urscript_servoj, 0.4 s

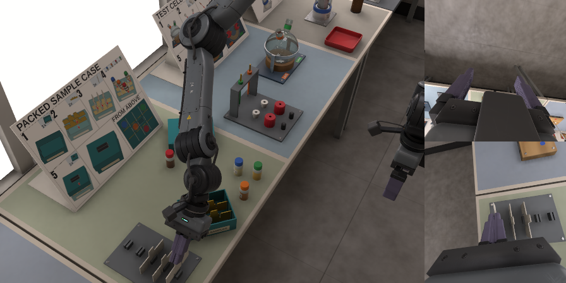R joints 24 45 -40 63 -19 -35 -97, 592 -516 96, 53 -28 -80, -47 -88 0, 1. L joints 20 -8 -33 93 11 -114 84, 463 -9 262, 0 -1 -100, 86 -51 1, 94. Torso joints 613. Base. Camera 1167 -409 1112, -69 -3 -73, -4 100 0
servoj([0.4274, 0.7871, -0.6945, 1.0909, -0.3375, -0.6162, -1.6999]) # right
rq_move(253) # right
servoj([0.3423, -0.1467, -0.5847, 1.6259, 0.1953, -1.9887, 1.4581]) # left
rq_move(0) # left
set_torso([0.613])
set_base([0.000, 0.000, 0.0000])

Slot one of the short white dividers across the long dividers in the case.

servoj([0.2942, 1.0152, -0.6449, 1.3863, -0.4490, -0.4825, -1.7213]) # right
rq_move(254) # right
servoj([0.3423, -0.1458, -0.5851, 1.6271, 0.1953, -1.9899, 1.4584]) # left
set_base([0.000, 0.000, -0.0001])
